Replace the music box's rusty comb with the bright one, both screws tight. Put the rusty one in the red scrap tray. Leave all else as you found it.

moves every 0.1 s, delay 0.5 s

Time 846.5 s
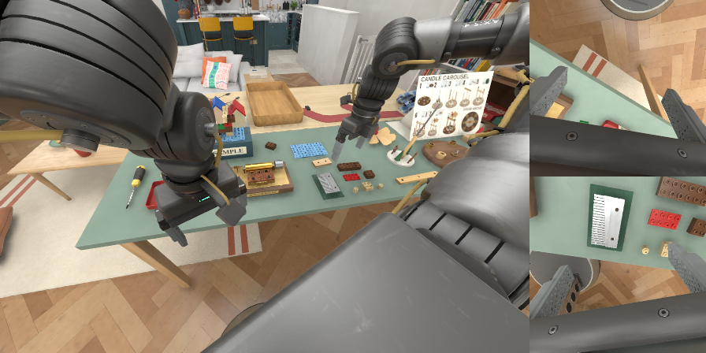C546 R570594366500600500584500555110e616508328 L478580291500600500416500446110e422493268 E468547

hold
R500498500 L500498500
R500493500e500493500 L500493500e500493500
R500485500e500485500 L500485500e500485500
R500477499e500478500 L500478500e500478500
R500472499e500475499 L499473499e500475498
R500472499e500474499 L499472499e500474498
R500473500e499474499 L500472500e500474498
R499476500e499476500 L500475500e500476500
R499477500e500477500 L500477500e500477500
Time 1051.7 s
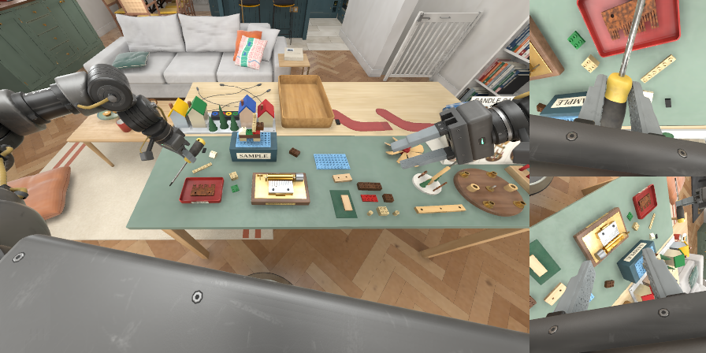C554 R576573316430571512430429511056e658533253 L428626358521597511411515543026e369550310 E510554

L471510510496488505500e508497509
L483507506498493504500e506497507
L493501503
hold
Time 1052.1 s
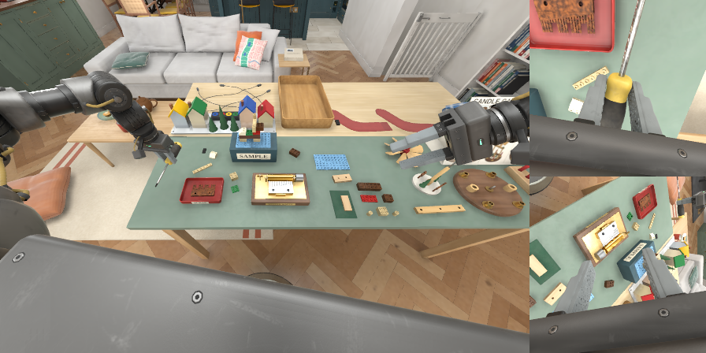C554 R575573316430571512430429511056e658534254 L404636364505600503401505511026e371548312 E510554

hold
hold
hold
hold
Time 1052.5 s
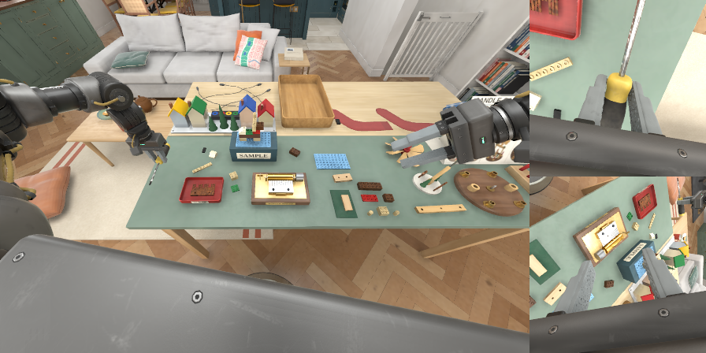C554 R575573316430571512430429511056e658534254 L395639366500600500400500499026e374547315 E510554

L500511500
L500523500
L500534499
L500537500
L500539500
L500537500
L500530499
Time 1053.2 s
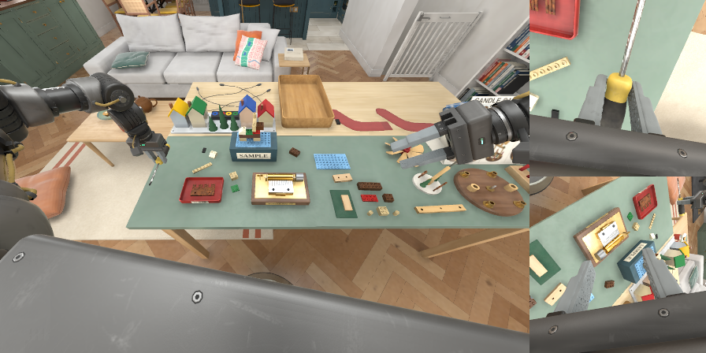C554 R575573316430570512430429511056e658534254 L395641367500600500400500500026e375549315 E510554

L500522499
L500515499e504506503
L500510500
L500507500
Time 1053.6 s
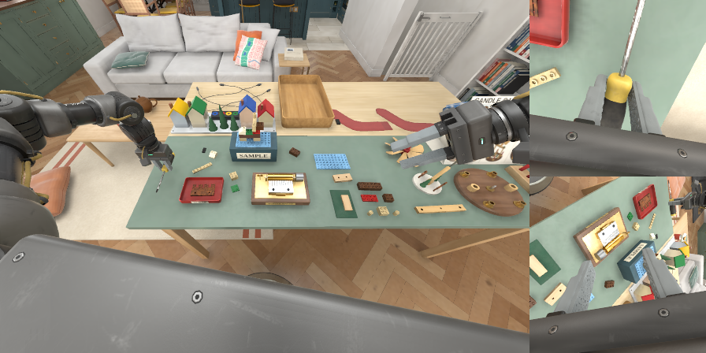C554 R575573316430571512430429511056e658534253 L396657367500600500400500500026e377557317 E510554

L500506500500500500520
L500504500
L500502500
hold
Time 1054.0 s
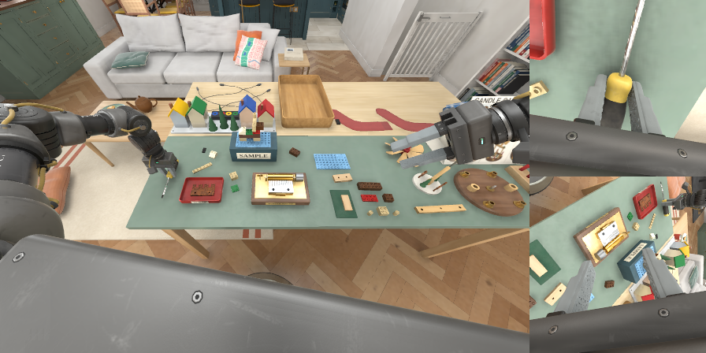C554 R575573316430571512430429511056e658534254 L395664366500600500400500500026e379561318 E510554

hold
hold
L500498500
L500490500
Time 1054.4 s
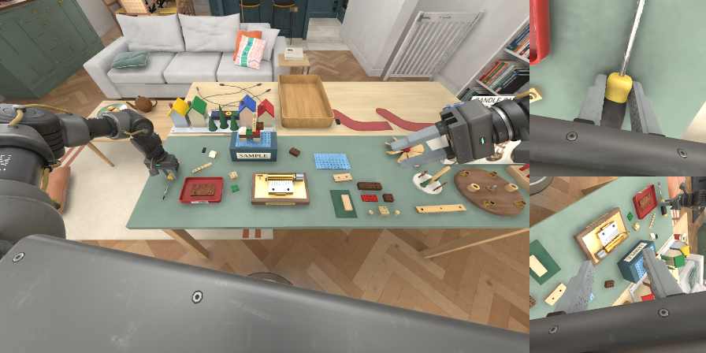C554 R575573316430571512430429511056e658534254 L395666366500600500400500500041e380562319 E510554

L500480500
L500467500
L500458499
L500449499
L500446499e492470492
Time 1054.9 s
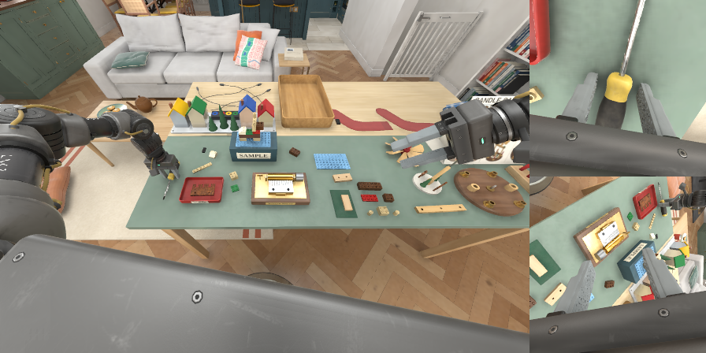C554 R575573316430571512430429511056e658534254 L396666367500600500400500500046e379561319 E510554

L500448500e493471494
L500454500e496472495
L501464500e499476497
L500475500e500482498
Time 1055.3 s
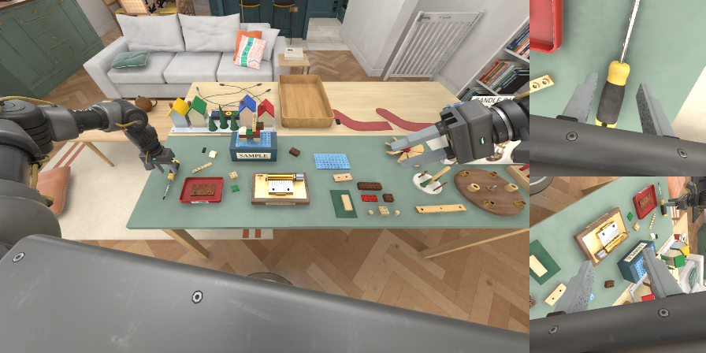C554 R575573316430571512430429511056e658534254 L395650366500600500400500500046e375553316 E510554

L500487500
L500496500
hold
hold
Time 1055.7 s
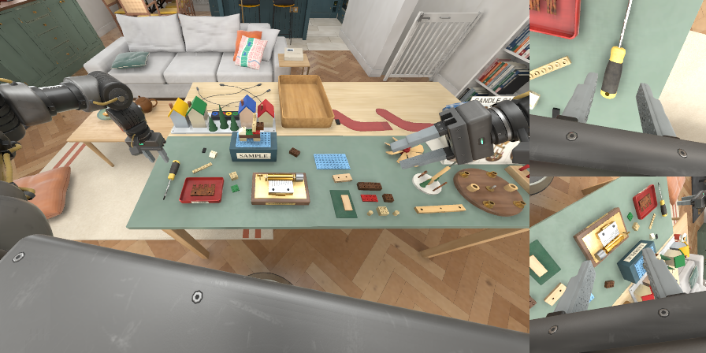C554 R575573316430571512430429511056e658534254 L395633367500600500400500500046e373542314 E510554

L500500500
hold
hold
hold
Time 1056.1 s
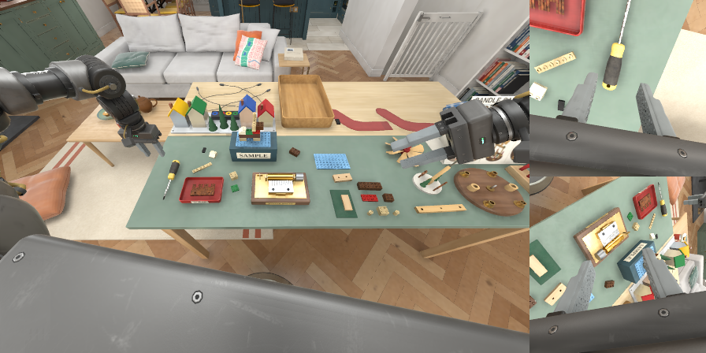C554 R575573316430571512430429511056e658534254 L395629366500600500400500500046e374540314 E510554

hold
hold
hold
hold
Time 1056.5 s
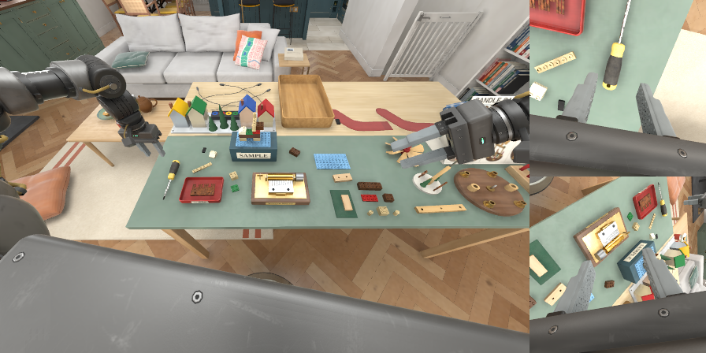C554 R575573316430571512430429511056e658534254 L395629367500600500400500500046e374540314 E510554

hold
hold
hold
hold
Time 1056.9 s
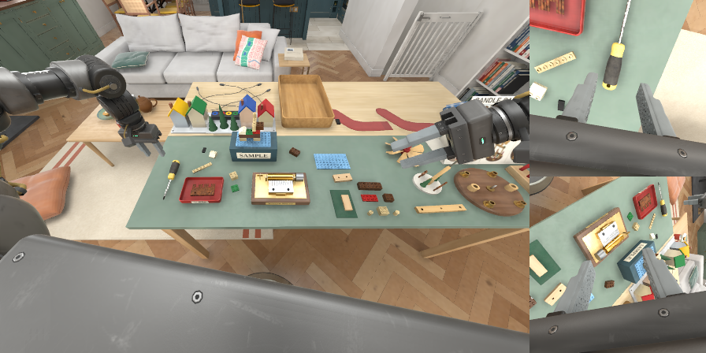C554 R575573316430571512430429511056e658534254 L395629366500600500400500500046e374540314 E510554

done
